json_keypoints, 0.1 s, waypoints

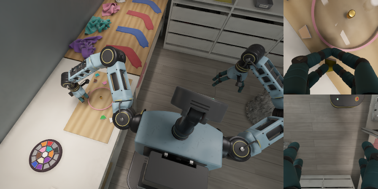R 412 -212 1090, 0 0 -100, 0 100 0, 112, tips 19 -66 131, 19 66 131, -19 66 131, -19 -66 131. L 222 592 861, 10 -6 -99, -52 -85 0, 0, tips 19 6 128, 19 -4 128, -19 -12 130, -19 12 130. Base. Camera -174 102 1791, 49 12 -86, 28 -96 2
{"right": {"points": [412.0, -212.3, 1210.5, 411.8, -278.0, 1090.4, 411.7, -146.3, 1090.5], "thumb": [18.6, -65.8, 131.2], "index": [18.6, 65.7, 131.2], "middle": [-18.6, 65.7, 131.2], "ring": [-18.6, -65.7, 131.2]}, "left": {"points": [209.7, 599.3, 980.1, 216.6, 583.6, 860.9, 227.0, 600.6, 861.0], "thumb": [18.6, 6.1, 128.3], "index": [18.6, -4.1, 127.6], "middle": [-18.6, -11.6, 130.4], "ring": [-18.6, 11.6, 130.5]}, "base": [0.0, 0.0, 0.000]}

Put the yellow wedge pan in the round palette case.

{"right": {"points": [412.3, -212.1, 1210.6, 412.2, -277.9, 1090.6, 412.2, -146.2, 1090.6]}, "left": {"points": [133.3, 627.6, 979.6, 138.4, 612.3, 860.3, 149.4, 629.0, 860.3], "thumb": [18.6, -8.4, 120.4], "index": [18.6, 18.3, 113.1], "middle": [-18.6, 18.9, 111.9], "ring": [-18.6, -18.9, 112.0]}, "base": [0.5, 0.2, 0.001]}
